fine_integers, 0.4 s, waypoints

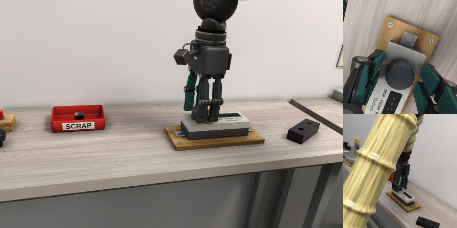R 645 15 926, 0 1 -100, 99 -12 0, 55. Camera 126 376 1183, 80 -44 -40, -45 -89 7
64452,1481,92550,-23428,-20843,-133,5510

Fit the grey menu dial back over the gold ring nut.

64471,1473,92666,-23419,-20852,-33,5444
